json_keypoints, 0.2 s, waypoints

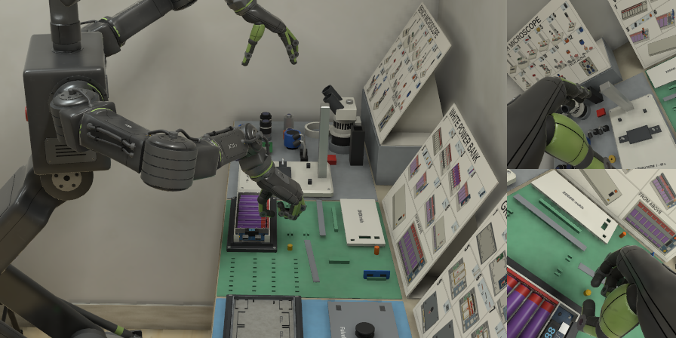R 457 -240 849, -10 10 -99, 99 -9 -11, 9, tips 17 29 107, 18 63 108, 6 43 74, -10 40 66, -22 39 59. L 490 67 1116, 0 0 -100, -100 0 0, 96, tips 15 12 123, 21 -106 124, 4 -106 125, -13 -107 122, -28 -104 102. Base. Camera 112 -1842 1743, 16 89 -43, 98 -17 1
{"right": {"points": [468.5, -251.4, 967.7, 442.3, -238.2, 850.4, 470.9, -240.8, 847.3], "thumb": [17.2, 29.2, 106.5], "index": [17.8, 63.1, 107.8], "middle": [5.8, 43.0, 73.6], "ring": [-9.8, 40.4, 66.1], "little": [-21.6, 39.0, 59.3]}, "left": {"points": [490.6, 67.3, 1236.3, 432.4, 67.4, 1116.5, 548.4, 67.6, 1116.2], "thumb": [15.1, 12.0, 123.1], "index": [21.1, -105.7, 124.2], "middle": [4.0, -106.2, 125.3], "ring": [-12.5, -106.9, 121.5], "little": [-28.1, -104.4, 102.2]}, "base": [0.0, 0.0, 0.000]}

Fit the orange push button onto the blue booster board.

{"right": {"points": [520.5, -268.3, 968.2, 497.4, -260.6, 849.8, 525.9, -260.6, 847.7], "thumb": [17.3, 30.5, 106.0], "index": [17.8, 64.0, 107.7], "middle": [5.7, 43.1, 73.9], "ring": [-9.8, 39.8, 66.1], "little": [-21.4, 38.9, 59.3]}, "left": {"points": [490.2, 67.1, 1236.6, 432.1, 67.3, 1116.6, 548.1, 67.5, 1116.5]}}
